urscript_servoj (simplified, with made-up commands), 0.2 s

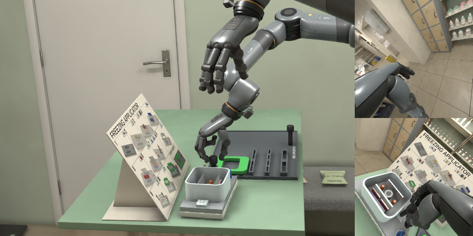R joints 86 55 -95 91 -120 49 -110, 619 -104 118, 0 0 -100, 100 2 0, 29, tips 17 24 123, 26 69 124, 6 69 125, -13 40 66. L joints 101 82 -72 83 -106 97 -117, 602 336 463, 0 0 -100, -71 -70 0, 96, tips 17 13 122, 29 -106 123, 6 -107 125, -18 -107 121. Torso joints 760. Camera 682 1517 748, 2 -96 -29, -100 0 -7
right: servoj([1.5025, 0.9600, -1.6666, 1.5880, -2.0930, 0.8564, -1.9259])
right: rq_move(179)
right: set_thumb([0.017, 0.024, 0.123])
right: set_index([0.026, 0.069, 0.124])
right: set_middle([0.006, 0.069, 0.125])
right: set_ring([-0.013, 0.040, 0.066])
left: servoj([1.7591, 1.4283, -1.2497, 1.4496, -1.8530, 1.6908, -2.0445])
left: rq_move(0)
left: set_thumb([0.017, 0.013, 0.122])
left: set_index([0.029, -0.106, 0.123])
left: set_middle([0.006, -0.107, 0.125])
left: set_ring([-0.018, -0.107, 0.121])
set_torso([0.760])

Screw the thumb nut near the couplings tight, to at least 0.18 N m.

right: servoj([1.5010, 0.9621, -1.6651, 1.5871, -2.0921, 0.8558, -1.9210])
right: set_index([0.026, 0.069, 0.125])
left: servoj([1.7606, 1.4272, -1.2496, 1.4513, -1.8537, 1.6929, -2.0425])
